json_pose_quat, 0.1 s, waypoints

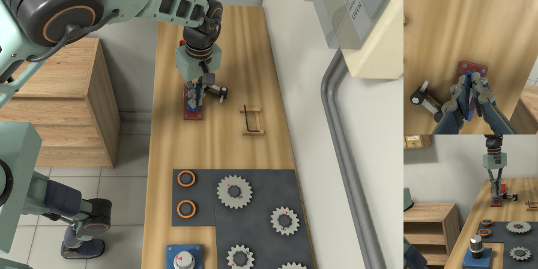R 473 303 74, 0 0 -100, -86 -51 0, 6. Base. Camera 440 -264 769, 6 55 -84, 100 -2 6
{"arm": {"position": [0.473, 0.303, 0.074], "rotation": [0.000, 0.870, -0.493, -0.001], "gripper": 0.006}, "base": [0.000, 0.000, 0.000]}

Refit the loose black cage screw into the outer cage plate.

{"arm": {"position": [0.473, 0.303, 0.070], "rotation": [0.000, 0.872, -0.490, -0.001], "gripper": 0.000}, "base": [0.001, 0.001, 0.000]}
